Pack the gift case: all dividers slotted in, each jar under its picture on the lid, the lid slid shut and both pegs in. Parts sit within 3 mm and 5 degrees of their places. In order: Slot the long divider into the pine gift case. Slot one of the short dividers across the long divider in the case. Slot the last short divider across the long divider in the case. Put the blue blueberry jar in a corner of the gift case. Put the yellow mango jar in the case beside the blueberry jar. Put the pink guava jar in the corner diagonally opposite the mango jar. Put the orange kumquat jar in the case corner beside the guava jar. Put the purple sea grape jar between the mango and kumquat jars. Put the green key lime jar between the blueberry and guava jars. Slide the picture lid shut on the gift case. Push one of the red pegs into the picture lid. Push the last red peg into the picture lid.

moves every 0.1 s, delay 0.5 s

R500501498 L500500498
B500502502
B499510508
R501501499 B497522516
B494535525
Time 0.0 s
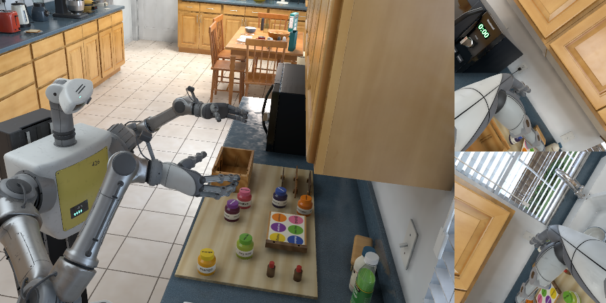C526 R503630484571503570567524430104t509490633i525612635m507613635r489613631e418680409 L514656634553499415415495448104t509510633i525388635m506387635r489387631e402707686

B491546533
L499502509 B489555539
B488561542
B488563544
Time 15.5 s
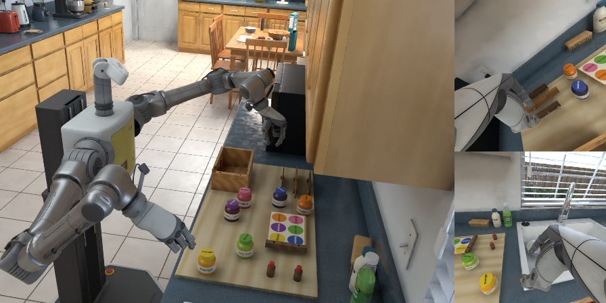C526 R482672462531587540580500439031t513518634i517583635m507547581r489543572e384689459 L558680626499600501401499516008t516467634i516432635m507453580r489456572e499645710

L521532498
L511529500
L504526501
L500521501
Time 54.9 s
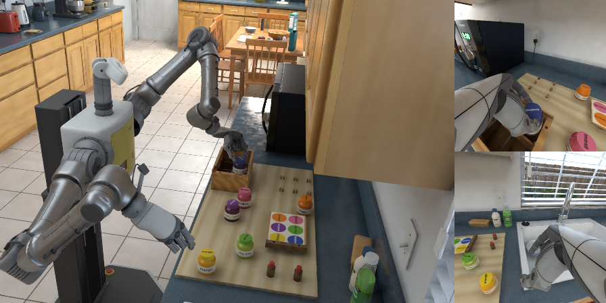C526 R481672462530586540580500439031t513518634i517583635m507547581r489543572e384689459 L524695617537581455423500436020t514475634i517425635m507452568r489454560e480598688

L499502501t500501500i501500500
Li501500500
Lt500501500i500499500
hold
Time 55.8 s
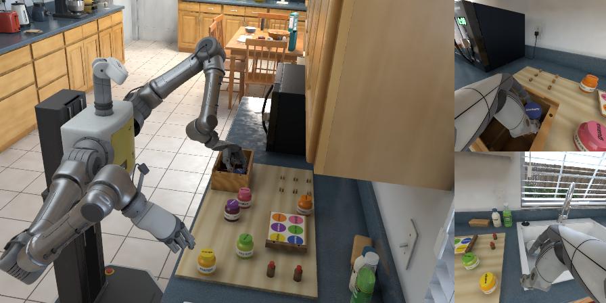C526 R481672462530586540580500439031t513518634i517583635m507547581r489543572e384689459 L524707617538581455424500435024t514477634i517422635m507452568r489454560e489606682

L490461499500503500500t499505500i499496500m500501504r500501503e477477516
L491464483500505500500m500501506r500501506e483482503
L491478464500508500500i499497500m500500506r500501507e493490483
L491493451500510500500m500500507r500501506e503497467
L490501447500512500500i500499500m499500506r500501505e507502461
L488502447499512500500e507504461
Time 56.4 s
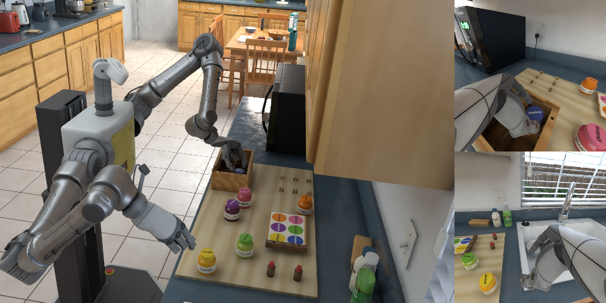C526 R482672462530586540580500439031t513518634i517583635m507547581r489543572e384689459 L523701619538581455424500435025t514477634i517421635m507452568r489454560e484602685

L487502448499512500500m500500502r500501502e506505462
L487502448499512500500e505507463
L488502447499512500500e504508464
L488502447499512500500e503509465
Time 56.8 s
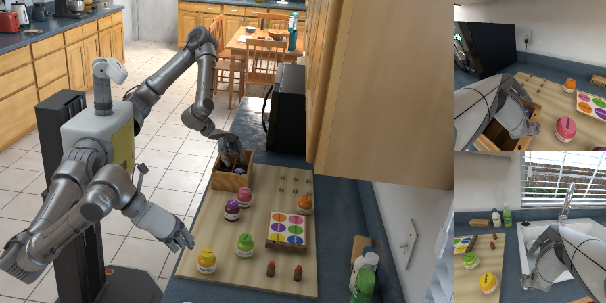C526 R481672462530587540580500439031t513518634i517583635m507547581r489543572e384689459 L519691605533581452417500444031t513482634i516417635m507453575r489455568e480597680

L488501447499512500500e503510466
L488501447499512500500e502512466
L489501448499512500500e502514467
L489502447499512500500e501516467
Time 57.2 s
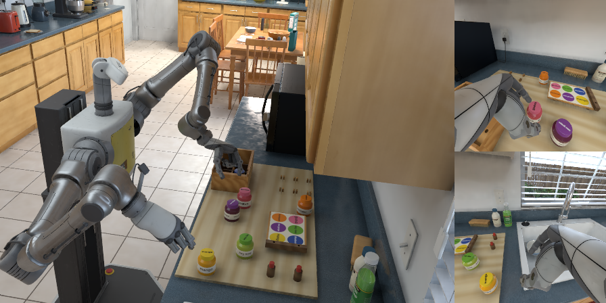C526 R481672462530587540580500439031t513518634i517583635m507547581r489543572e384689459 L514692582524581447409500459031t513482634i516417635m507453580r489457571e483598664

L488501447499512500500e500517467
L488501447499512500500e500518468
L489501447498512499500e500520468
L489502448498512499500e500522468
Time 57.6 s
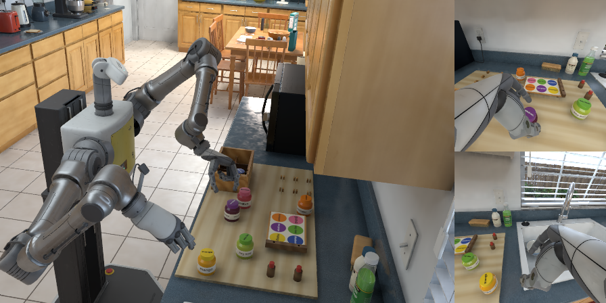C526 R481672462530587540580500439031t513518634i517583635m507547581r489543572e384689459 L510693559515581444403500475031t513482634i516417635m507453580r489457571e484602649

L489501447499512500500e499524468
L490501450499511500500
L492501461499509500500
L494500474498506500500
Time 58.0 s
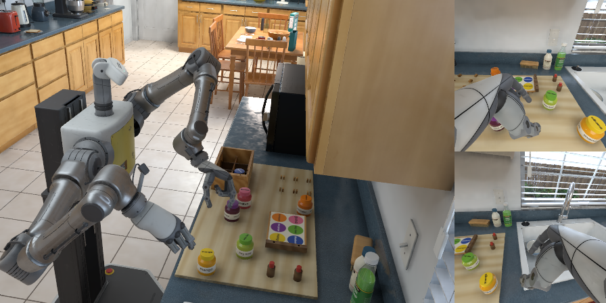C526 R481672462530587540580500439031t513518634i517583635m507547581r489543572e384689459 L505694535504582442400499492031t513482634i516417635m507453580r489457571e484608635

L497499486498504500500
L498499492e503513494
L498499496e503511496
hold
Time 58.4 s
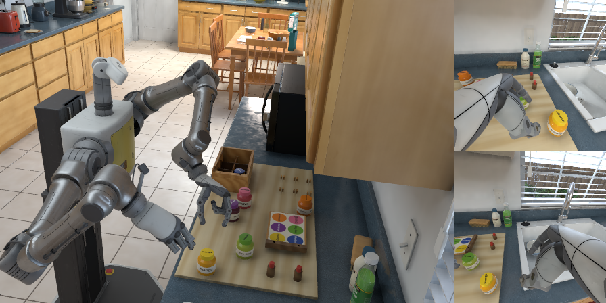C526 R481672462530587540580500439031t513518634i517583635m507547581r489543572e384689459 L501695512495582442400500509031t513482634i516417635m507453580r489457571e483617622

L499499501500501499500
hold
L499499502500500500500
hold
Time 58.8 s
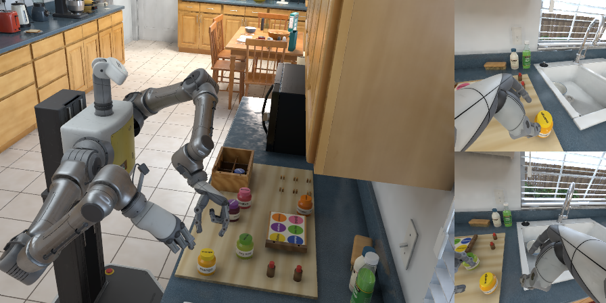C526 R481672462530587540580500439031t513518634i517583635m507547581r489543572e384689459 L500695504491581442401500515031t513482634i516417635m507453580r489457571e484622618

L499501501
L498509495e503516492
L497517488e506529487
L497521486e506533486
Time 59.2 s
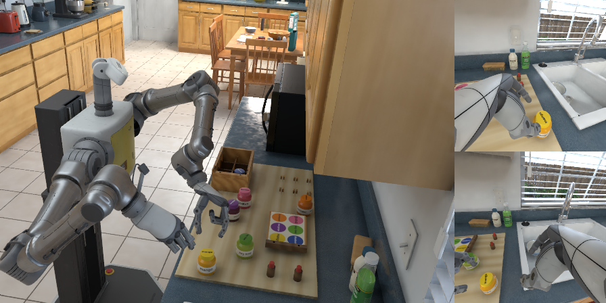C526 R481672462530586540580500439031t513518634i517583635m507547581r489543572e384689459 L500695503491581442401500516031t513482634i516417635m507453580r489457571e484623617

L497519487e504531487
L497516490e504530489
L497512492e504528492
L497507496e502519494
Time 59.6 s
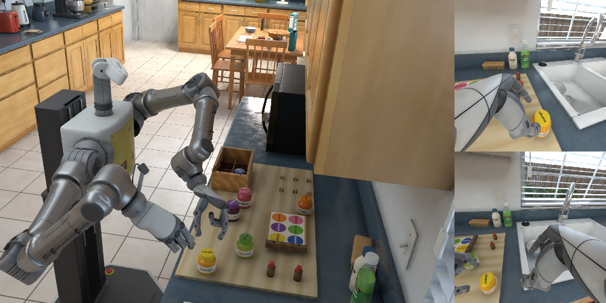C526 R481672463531586540580500439031t513518634i517583635m507547581r489543572e384689459 L499698502491581442401500516031t513482634i516417635m507453580r489457571e484625617

Le500509496
L499499501
Lt500498500i500502500
Lt501495500i500505500
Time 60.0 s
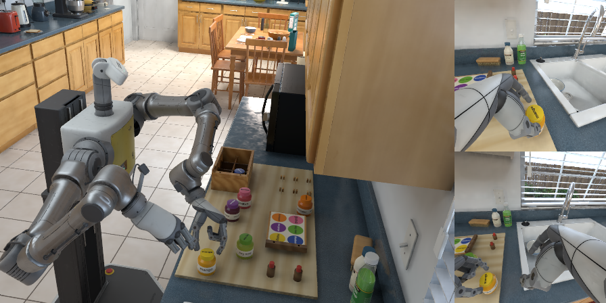C526 R481672462530586540580500439031t513518634i517583635m507547581r489543572e384689459 L499706496490581442401500516031t513482634i516417635m507453580r489457571e487638612

Li500505500
Lt501496500i500505500
Lt501497500i500505500
Lt501497500i500505500
Lt500499500i500501500
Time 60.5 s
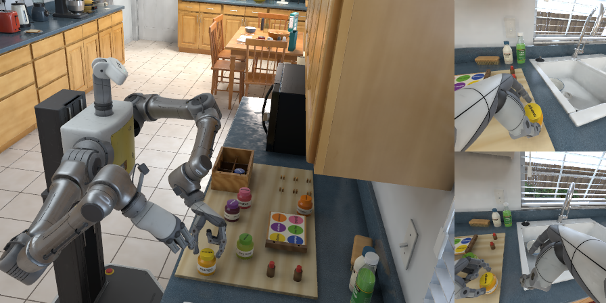C526 R481672462530586540580500439031t513518634i517583635m507547581r489543572e384689459 L498708495491581442401500516031t513482634i516417635m507453580r489457571e488642611

Lt500493499i501508498m500500499r500500499
Lt501485497i502515496m500500496r500500497
Lt501480495i502519494r500500497
L499496502t501481495i502518495m500500497r500500497
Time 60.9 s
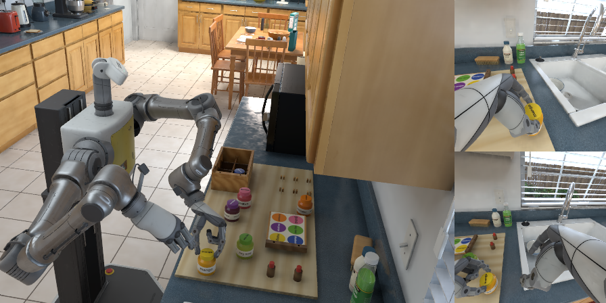C526 R481672462530586540580500439031t513518634i517583635m507547581r489543572e384689459 L498708495491581442401500516023t514477634i516423636m507453580r489457571e488642611

L499484502t501480495i502519495m500500497r500500497
L499470506t502480495i503519495m500500497r500500497
L501466521499503500500t501480495m500500497r500500497
L504470538499506500500t501480495m500500497r500499497
L507479549500508500500t501480495m500500497r500499497
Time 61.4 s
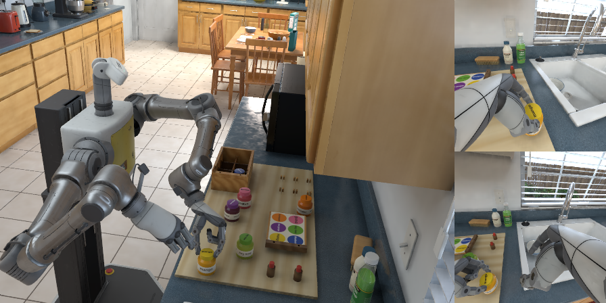C526 R481672462530586540580500439031t513518634i517583635m507547581r489543572e384689459 L498708495491581442401500516020t514476634i516425635m507453576r489457569e488642611

L507486554500509500500t501481495m500500497
L507490554501509501500t501481495m500499497r500499498
L506490554501509501500t501481495
L506490554501509500500t501481495r500499499
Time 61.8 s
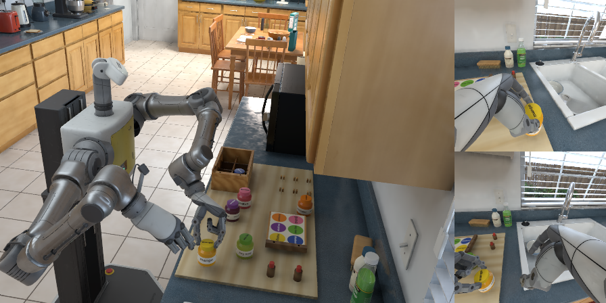C526 R481672462531586540580500439031t513518634i517583635m507547581r489543572e384689459 L498698498490581442401500517020t514475634i517425635m507453573r489457565e489636616

L506490554500510500500t501481495r500498499e512497557
L506489554500510501500t501481495
L506489555500509501500t501481495
L506490554501509501500t501481495
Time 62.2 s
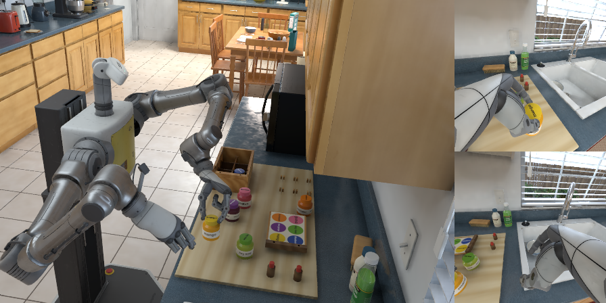C526 R481672463531586540580500439031t513518634i517583635m507547581r489543572e384689459 L501692519484581443404501528020t514475634i517425635m507452569r489455562e498630638

L506491553501509501500t501481495
L506490554500509500500t501481495
L506490554500510500500t501481495
L506490554500510501500t501481495
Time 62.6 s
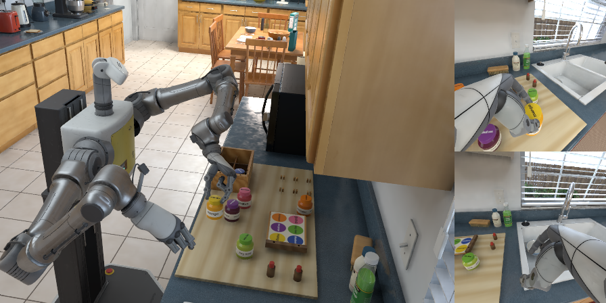C526 R481672462531586540580500439031t513518634i517583635m507547581r489543572e383689459 L503688541476581446409501541021t514475634i517425635m507452568r489453560e503628663

L506491554500509501500t501481495
L506494554500509501500t501481495e486524551
L506496554500510501500t501481495
L506498554500510500500t501481495
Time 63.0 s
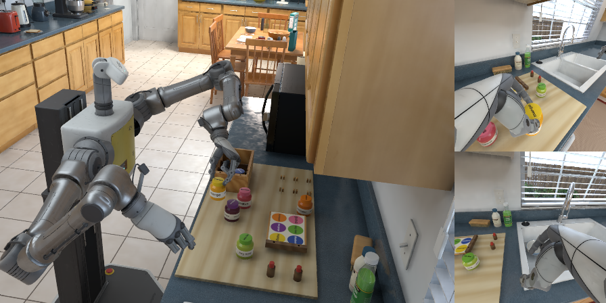C526 R481672462531586540580500439031t513518634i517583635m507547581r489543572e383689459 L505684563470581449414500551021t514475634i517425635m507452568r489453560e502631689

L507500554500509500500t501481495
L506501552500509501500t501481495
L506502549500508501500t501481495
L504501537500507501500t501481495e484512523
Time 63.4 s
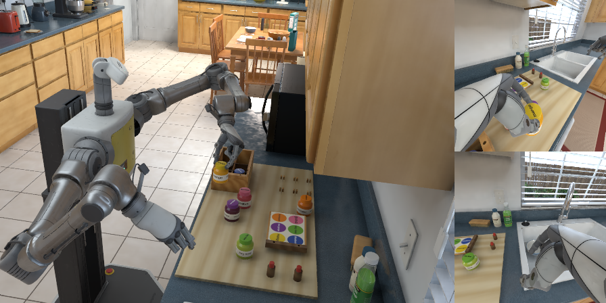C526 R481672462531586540580500439031t513518634i517583635m507547581r489543572e383689459 L507681586464581454422500562021t514475634i517425635m507452568r489453560e496640712

L502500525t501481495
L501500512500502500500t501481495
L500500504500501500500t501481495
Lt501481495
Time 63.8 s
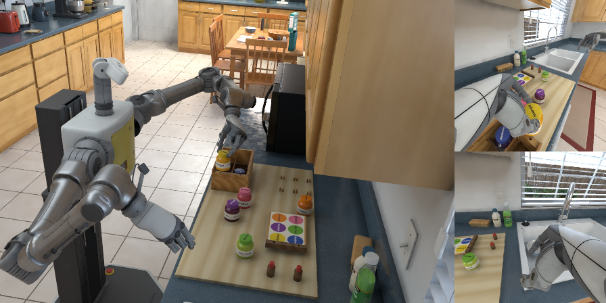C526 R481672463531586540580500439031t513518634i517583635m507547581r489543572e383689459 L509681608458581459430500572021t514475634i517425635m507452568r489453560e487650730

Lt501481495
L499501502t501481495
L500514502t501481495
L500529501t501481495
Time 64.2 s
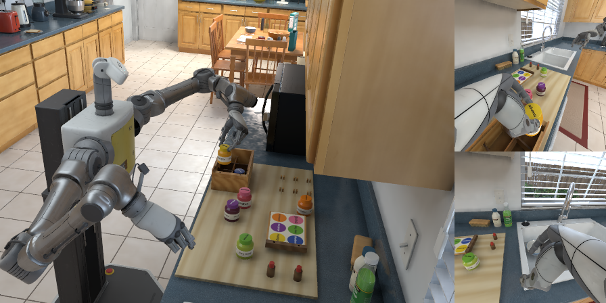C526 R481672463531586540580500439031t513518634i517583635m507547581r489543572e383689459 L510681619456581461435500576021t514475634i517425635m507452568r489453560e482653737

L500540501t501481495e504528500
L499542502t501481495
L499533502500500500500t501481495
L499523501t501481495
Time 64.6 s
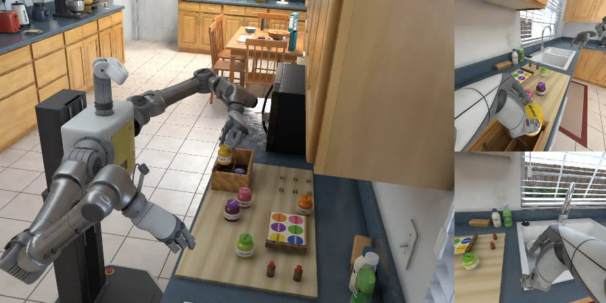C526 R481672462530586540580500439031t513518634i517583635m507547581r489543572e383689459 L510682619455581462435500576021t514475634i517425635m507452568r489453560e482654737

L499517501t501481495
L499515501t501485497i502515497
L499509501t500495499i500505499
Lt500501500i500500499
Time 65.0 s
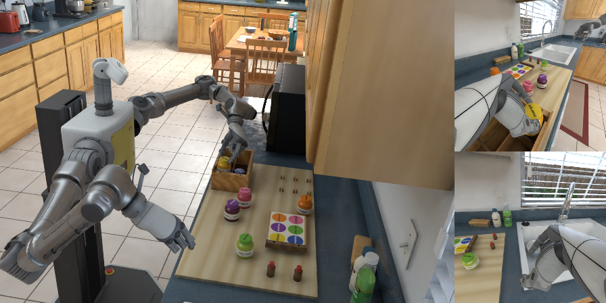C526 R481672462530587540580500439031t513518634i517583635m507547581r489543572e384689459 L510697619455581462435500576021t514475634i517425635m507452568r489453560e482663737

Li500499500
Lt500501500
Li500499500
Lt500501500
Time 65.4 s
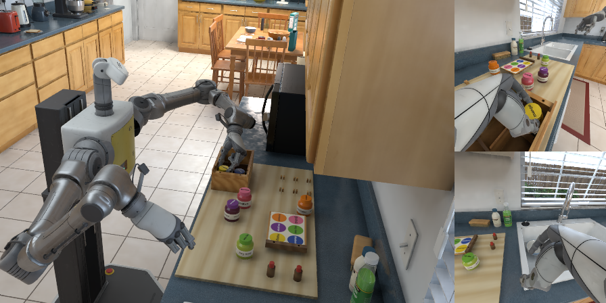C526 R481672462530586540580500439031t513518634i517583635m507547581r489543572e384689459 L510706619455581462435500576021t514475634i517425635m507452568r489453560e483668738

hold
hold
hold
R503501510 L505484506e500500499
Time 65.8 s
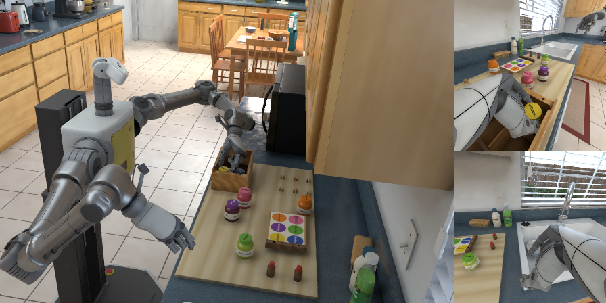C526 R481672462530586540580500439031t513518634i517583635m507547581r489543572e384689459 L510707619455581462435500576024t514477634i517423635m507452568r489453560e483668738

R507503521500501500500 L510469511t500499500i499499500m500501512r500504511e498497503
R511505535500502499500 L508463518501497499500t500496500i500503500
R514507544501502499500e509500499 L503465525502494499500t501490499i501508499m500500506r500501506
R516508549501502499500e515497499 L500478539503490498500t500501500i500499500m499500502r500500503
R517508550501502499500 L500493552504486497500m499500502
R518508551501503499500 L501501558505484496500i499495501m500500502
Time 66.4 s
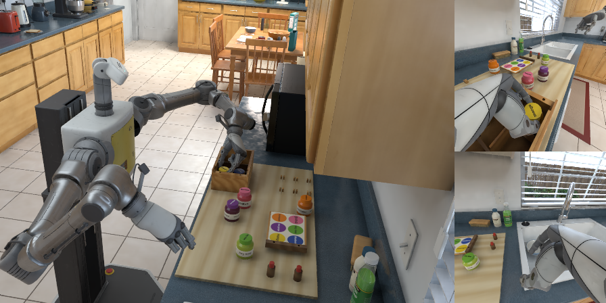C526 R482673464530586540580500439031t513518634i517583635m507547581r489543572e384689459 L511704620455581462435500576025t514478634i517422635m507452568r489453560e483668738

R518509551502503499500 L501502559505484496500
R518509550502502498500e526486498 L502502557505485497500
R518509549501502498500e534489499 L502502556505485497500
R518509549501502499500e542490501 L502501553505485497500
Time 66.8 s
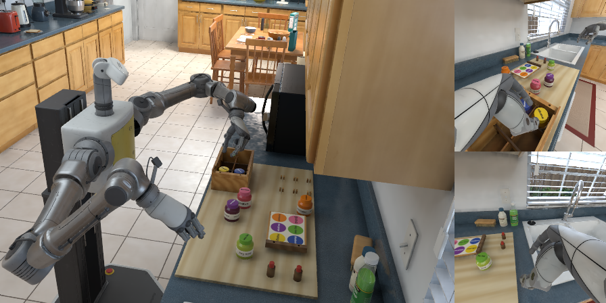C526 R488676480532586539578500437031t513518634i517583635m507547581r489543572e387689459 L513691631460583461429499570016t515472633i517426635m507453578r489456570e475660744

R517509550501502499500e549495504 L500501548505486497500
R518509550502503499500e557503508 L500501535504490498500
R518509549502503499500e562507514 L500501521503495499500
R519509549501502499500e564509519 L500500509501498499500
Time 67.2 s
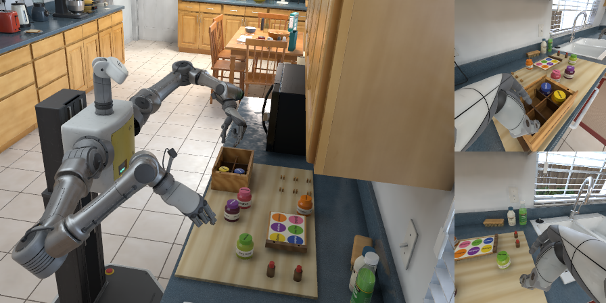C526 R495680502535585539575500434031t513518634i517583635m507547581r489543572e395683458 L514692655474587459414499552024t514477634i516421636m507453580r489457572e451650756

R518509550501502499500e562508522
R517509550501502499500e558497525
R517508550501502499500e553488525
R517508549501502499500e549479527
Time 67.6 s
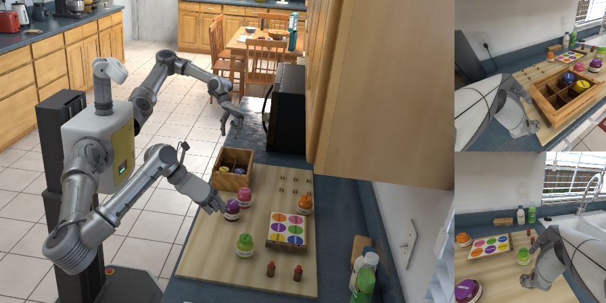C526 R502685523538584539572500431031t513518634i517583635m507547581r489543572e415681460 L514693675485591461406500534024t514477634i516421636m507453580r489457572e433640759

R517509548501502499500e546476530 L499499500
R516509547501503499500e544473532
R515508544501502499500e538471533
R511506533501501499500e526476525
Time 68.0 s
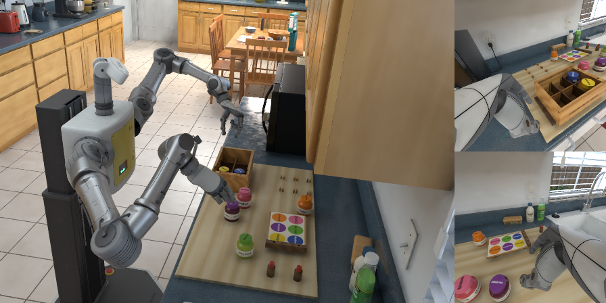C526 R510689544540583539570500428031t513518634i517583635m507547581r489543572e441682470 L515693677487591461405500532024t514477634i516421636m507453580r489457572e430639759

R506503520501501499500e516487517
R503502511e510498511
R502501507e508503509
hold
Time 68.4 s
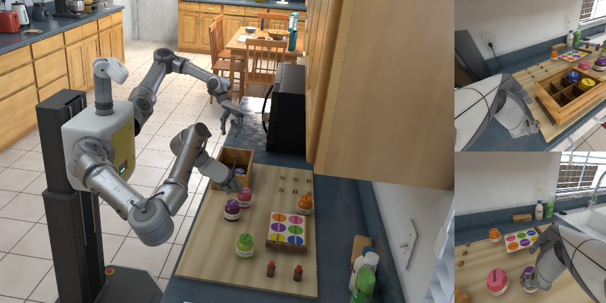C526 R518693565543582538567500426031t513518634i517583635m507547581r489543572e461672483 L515693677487591461405500532024t514477634i516421636m507453580r489457572e430639759

hold
hold
hold
hold
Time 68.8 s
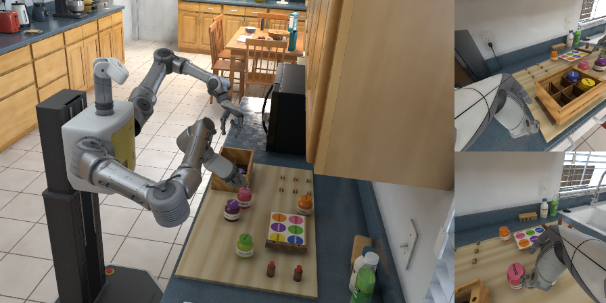C526 R521695576544581538566500424031t513518634i517583635m507547581r489543572e470665492 L515693677487591461405500532024t514477634i516421636m507453580r489457572e430639759

hold
L499499498
R498499498 L498499497
hold
hold
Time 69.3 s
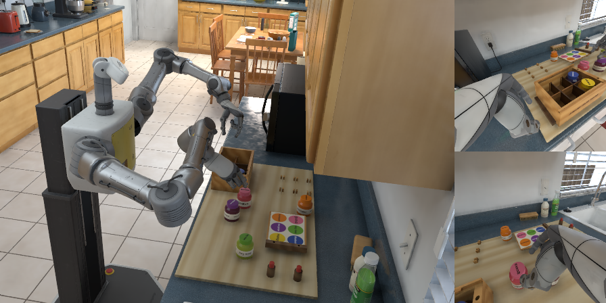C526 R522695577544581538566500425031t513518634i517583635m507547581r489543572e471666493 L515693677487591461405500532024t514477634i516421636m507453580r489457572e430639759

hold
R505509503
R510519507
R511522508
R510520508
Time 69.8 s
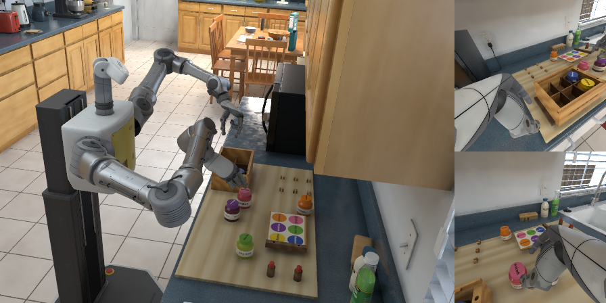C526 R522695577544581538566500425031t513518634i517583635m507547581r489543572e470666493 L515693677487591461405500532024t514477634i516421636m507453580r489457572e431639759

R508516506
R506513505
R503507503
hold
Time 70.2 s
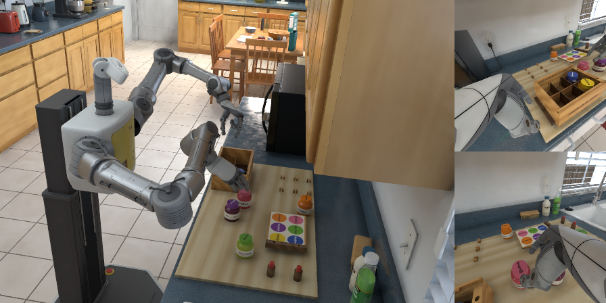C526 R525701579544581538566500425031t513518634i517583635m507547581r489543572e472668495 L515693677487591461405500532024t514477634i516421636m507453580r489457572e431639759

hold
Rt500501500i499499500
Rt501505500i500496500
Ri500496500
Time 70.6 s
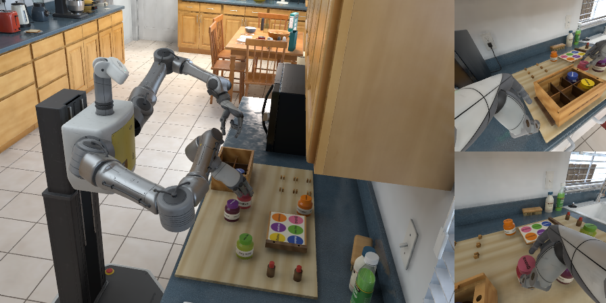C526 R528707582544581538566500425031t513518634i517583635m507547581r489543572e474673498 L515693677487591461405500532024t514477634i516421636m507453580r489457572e431639759

Ri500496500
Rt501503500i500496500
Ri500496500
Rt500498500i500496500
Ri500496500
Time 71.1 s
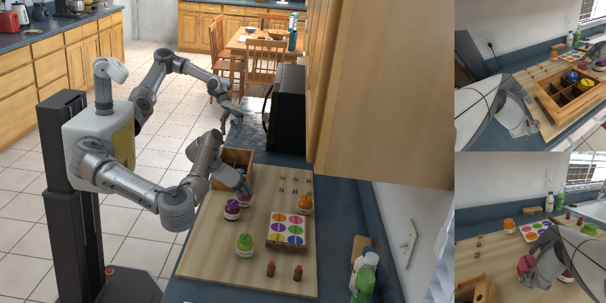C526 R528708582544581538566500425027t514520634i516581635m507547581r489543572e474674498 L515693677487591461405500532024t514477634i516421636m507453580r489457572e431639759

Rt500504500m500500499r500500499
Rt501513498i501490497m500500497r500500497
Rt501520496i502483495m500500496
Rt501520496i502482495r500500497
R499496499t501520496i502481495m500500497r500500497
R499483499t501519496i503481495m500500497r500500497
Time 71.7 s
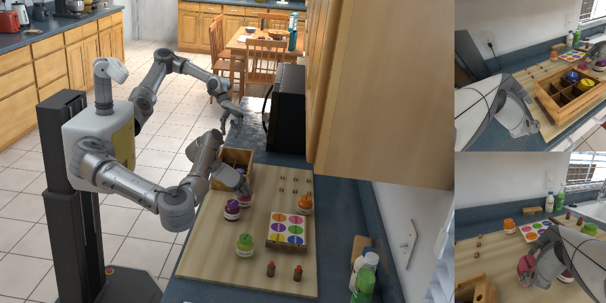C526 R528708582544581538566500425024t514521634i516576635m507547581r489543572e474674498 L515693677487591461405500532024t514477634i516421636m507453580r489457572e431639759

R499467500t501519495m500500497r500500497
R498452504t501519495m500500497r500501497e504466506
R498447509t501519495m500500497r500501497e505453512
R499455525500502500500t501519496m500500497r500501497e512447527
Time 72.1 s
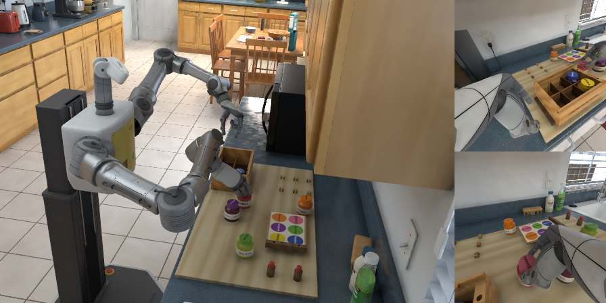C526 R528708582544581538566500425020t514524634i516574635m507547577r489543568e474674498 L515693677487591461405500532024t514477634i516421636m507453580r489457572e431639759

R500469542500503500500t501519496m500500497e517444543
R501481553500504500500t501519495m500501497r500501498e519450555
R501489556500504500500t501519495e517460560
R500493556500504500500t501519495m500501499r500502499e515470563
